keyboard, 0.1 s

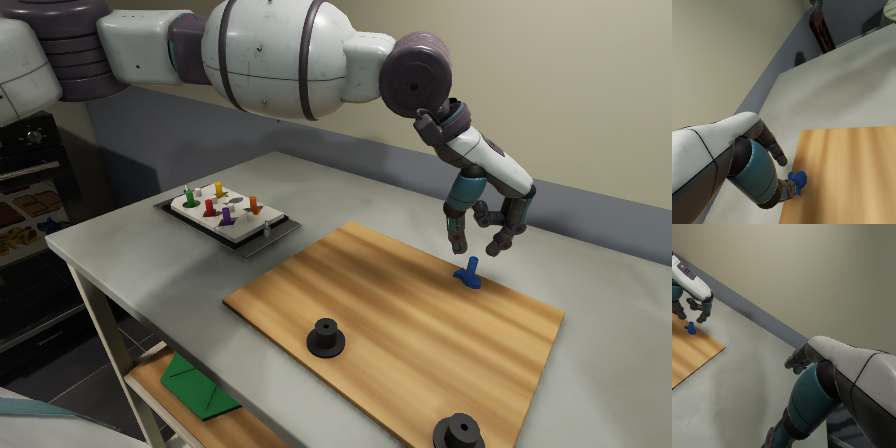R 388 131 99, 0 100 1, 60 0 80, 119, tips 21 -14 152, 30 130 154, 6 130 155. L 213 282 430, 0 100 1, -100 0 4, 13, tips 21 -35 153, 23 -82 155, 8 -54 93. Camera 362, 1 51 86, 100 -3 0

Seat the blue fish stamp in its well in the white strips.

L> f3 x1
